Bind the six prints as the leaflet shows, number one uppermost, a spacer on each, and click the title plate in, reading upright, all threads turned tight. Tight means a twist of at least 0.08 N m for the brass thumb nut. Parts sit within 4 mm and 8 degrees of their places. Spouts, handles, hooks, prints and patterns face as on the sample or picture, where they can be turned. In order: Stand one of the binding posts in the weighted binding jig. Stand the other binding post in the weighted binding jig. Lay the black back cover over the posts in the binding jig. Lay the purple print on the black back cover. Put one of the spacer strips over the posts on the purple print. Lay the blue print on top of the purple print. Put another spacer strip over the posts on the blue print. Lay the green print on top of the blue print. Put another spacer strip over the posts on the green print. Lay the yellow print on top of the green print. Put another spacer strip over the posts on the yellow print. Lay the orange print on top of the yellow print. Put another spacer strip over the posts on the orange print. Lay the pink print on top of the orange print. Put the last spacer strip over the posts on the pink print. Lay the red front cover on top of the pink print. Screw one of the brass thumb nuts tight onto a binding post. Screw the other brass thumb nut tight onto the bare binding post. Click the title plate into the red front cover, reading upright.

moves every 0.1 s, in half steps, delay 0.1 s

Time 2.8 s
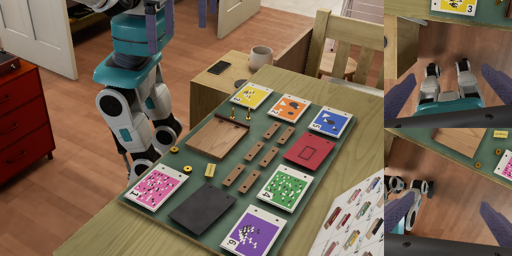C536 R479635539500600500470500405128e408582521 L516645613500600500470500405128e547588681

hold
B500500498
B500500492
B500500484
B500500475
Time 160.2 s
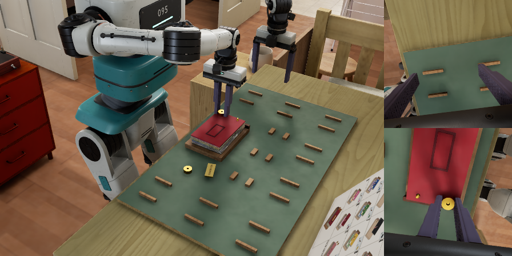C536 R528697539500600500419500559023e495606476 L574689589500600500583500445117e553616661

R500500500500614500500
R501500501500616500500
R501500501500614500500
R501502501500614500500
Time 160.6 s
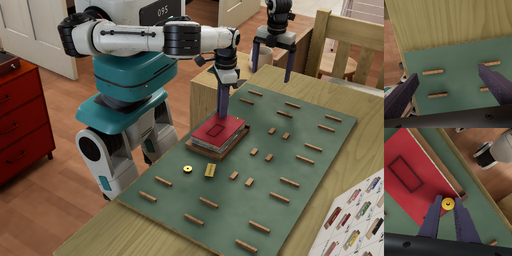C536 R527697539499600500493500600023e496603477 L574689589500600500583500445117e553616661

R501504501500616497500e500482508
R501506501500614497500
R503506500500614500500
R503506500500614500500
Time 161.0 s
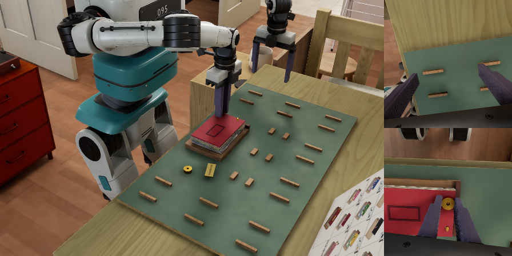C536 R527697539499600500579501561023e496600478 L574688589500600500583500445117e553616661

R503506500499614499500
R503506500500616497500e499478513
R503506500500590497500
R503506500500544500500
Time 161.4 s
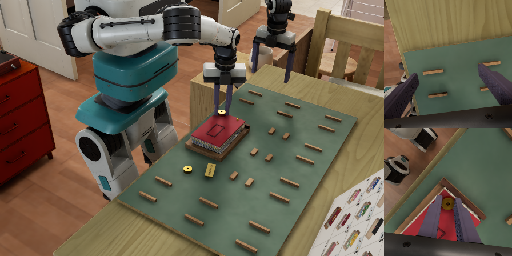C536 R527697540500600500599500488024e496596481 L574689589500600500583500445117e553616661

hold
hold
hold
R501504499500500497510
R501504499500500497509
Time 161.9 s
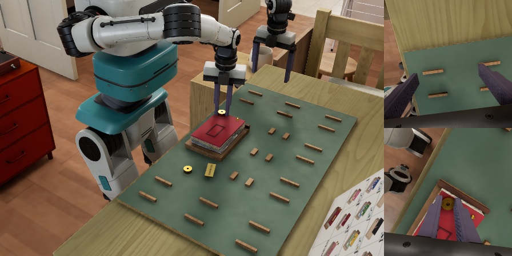C536 R527697540499600500598501482023e496595481 L574689589500600500583500445117e553616661

hold
R501504499500502500500
hold
hold
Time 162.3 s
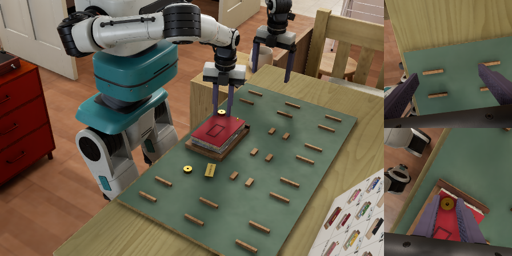C536 R528697539500600500598500482032e496596481 L574689589500600500583500445117e553616661

R499498501500474500500
R500494500500428500500
R500494500500398500500
R500498500500388500500
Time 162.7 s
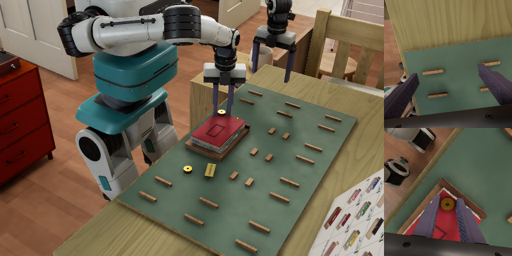C536 R528697539500600500599500517032e495597479 L574689589500600500583500445117e553616661

R500500500500388500500
R501500499500388500500
R500500500500388500500
R500500500500388500500
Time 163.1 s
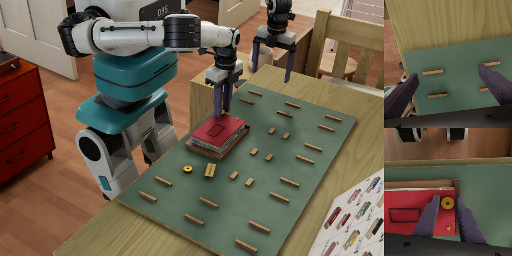C536 R528696539500600500552500586032e496601478 L574689589500600500583500445117e553616661

R500502500500386500500
R500500500500386500500
R500500500500388500500
R500500500500388500500e500508497
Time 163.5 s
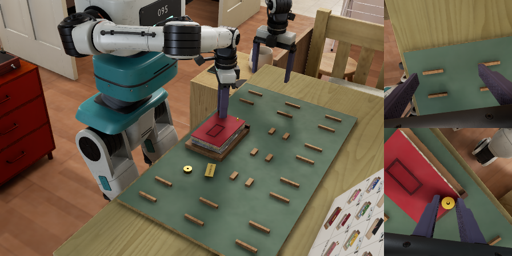C536 R528696539500600500479500598032e496604477 L574689589500600500583500445117e553616661

R500500500500388500500
R500500500500388500500
R500500500500410500481
R500500500500450500500
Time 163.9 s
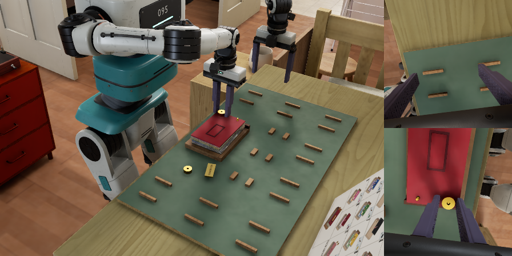C536 R528696540500600500409500541032e495606476 L574689589500600500583500445117e553616661

R500500500501506501500
R500500500501566501500
R500502500500604500500e500486506
R500502500499614499500
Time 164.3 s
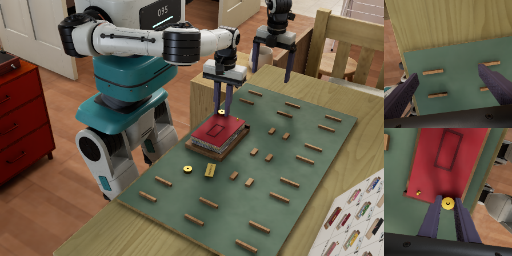C536 R528696540500600500419500558024e495605476 L574689589500600500583500445117e553616661

R500500500500616500500
R500500500500616500500
R500502500500616500500
R501502499500618500500
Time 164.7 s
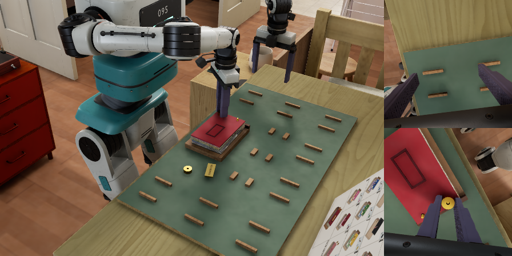C536 R527697540500600500491500600024e495603477 L574689589500600500583500445117e553616661

R500504500500618500500e500482508
R500506500500616500500
R500506500500616500500
R500504500500618500500
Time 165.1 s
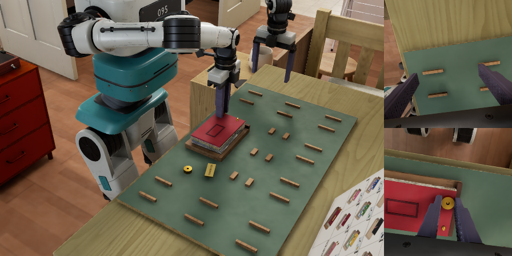C536 R528697539500600500571500570024e495599478 L574689589500600500583500445117e553616661

R500504503500616500500
R500504503500616500500
R501502501500592500500
R501502501500546500500
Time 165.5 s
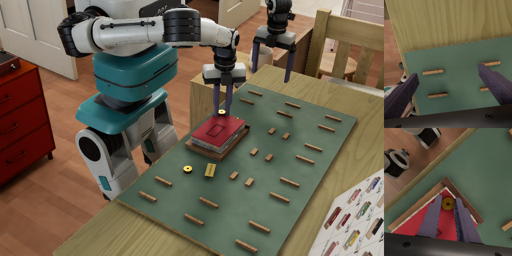C536 R527697539500600500600500494024e496597480 L574689589500600500583500445117e553616661

hold
hold
R501502499500500500510
R501502499500500500509
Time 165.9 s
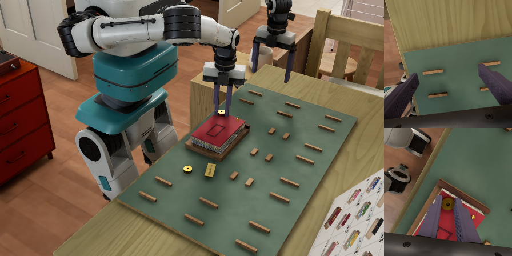C536 R527697540500600500598500483023e496596481 L574689589500600500583500445117e553616661

hold
hold
R501498501
R499486501
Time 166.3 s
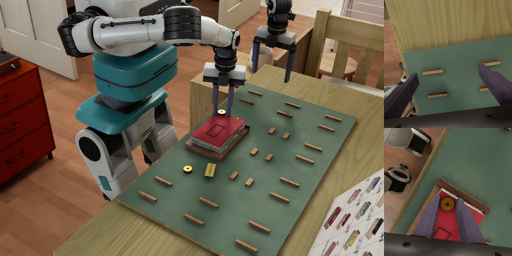C536 R528697539500600500598500482032e496596481 L574689589500600500583500445117e553616661

R499474499500498500500
R498472493500484500500
R495476488500466500500
R489486479500444500500
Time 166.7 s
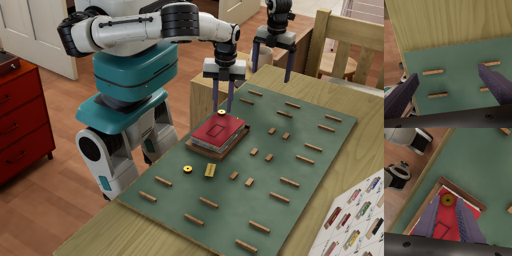C536 R527692538500600500600500495032e494594478 L574689589500600500583500445117e553616661

R486494471500428500500
R484498470501422501500
R486500468500422500500
R486502468500420500500
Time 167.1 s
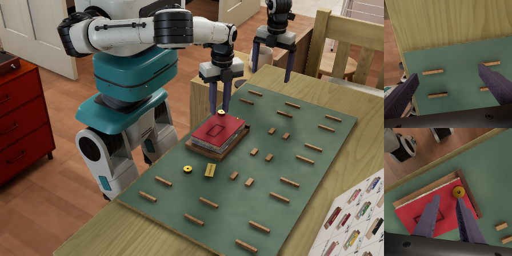C536 R524691531500600500587500550032e490596470 L574689589500600500583500445117e553616661

R486500468500420500500
R486500468500420500500e480502471
R484500470499420501500
R486500471499420501500
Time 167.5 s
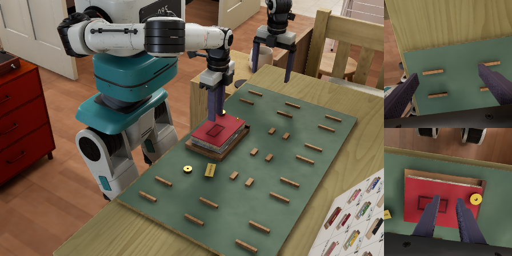C536 R520691525500600500542500591032e486597464 L574689589500600500583500445117e553616661

R486500471500420500500
R486500468500420500500
R486500468500420500500
R486500468500420500500
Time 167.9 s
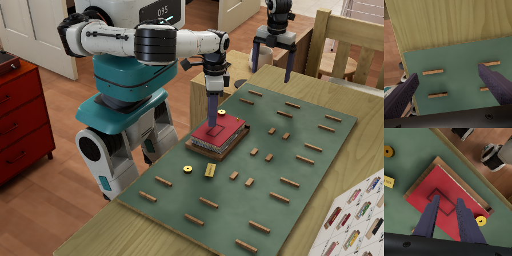C536 R517691518500600500482500598032e480599457 L574689589500600500583500445117e553616661

R484500470500420500500e476500479
R484500470500420500500
R487500470500420500500
R486500468499420501500
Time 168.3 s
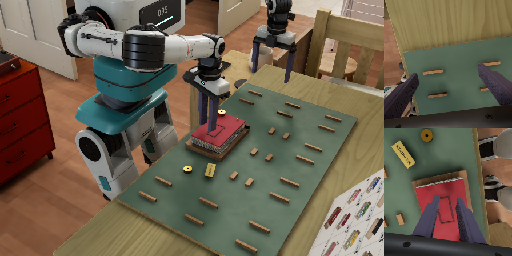C536 R514691511500600500429500570032e474600451 L574689589500600500583500445117e553616661

R486500468499420501500
R484500470500420500500
R484502470500420500500e471500479
R486500468500418500500
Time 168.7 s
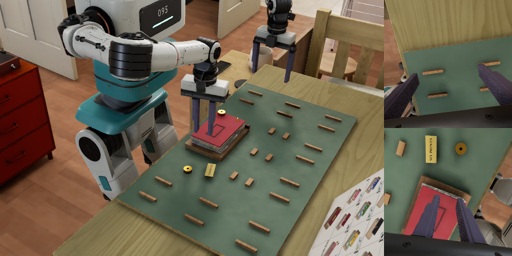C536 R510691504500600500401500517032e468601446 L574688589500600500583500445117e553616661

R487500470500418500500
R484500470499420501500
R486500468499420501500
R487500470500420500500e468498485
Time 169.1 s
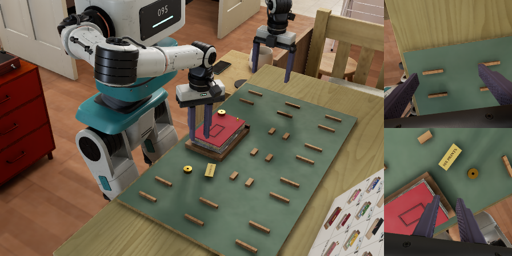C536 R507691497500600500410500457032e461602442 L574689589500600500583500445117e553616661

R486500468500420500500
R484500470500420500500
R484500470500420500500
R486500468499420501500
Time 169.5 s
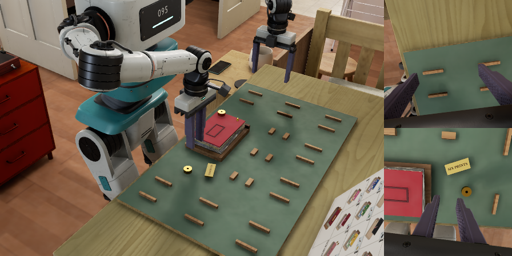C536 R504691491500600501444501417032e455603439 L574689589500600500583500445117e553616661

R487500470497420500500e470498489
R486504471499422499500e468500490
R487512472500426500500e470504489
R489528477499440501500e487516494
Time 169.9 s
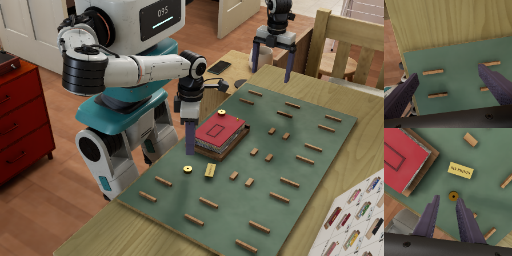C536 R501692485501600500501500400032e447603437 L574689589500600500583500445117e553617661

R493542483499458501500e497522494
R497540492500478500500
R500528497
R499514499
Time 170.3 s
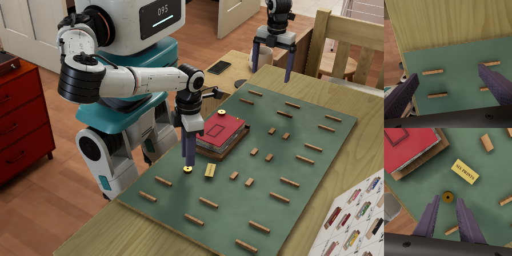C536 R500700482500600500528500404032e446608436 L574689589500600500583500445117e553616661

R499504501500500500500
hold
hold
R500510500
R501522499
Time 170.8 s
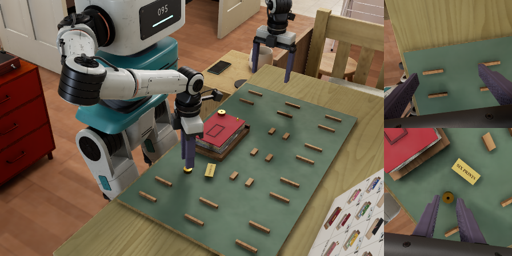C536 R500701482500600500528500404032e446608436 L574689589500600500583500445117e553616661

R503530500
R500530500
R500522500
R500514500
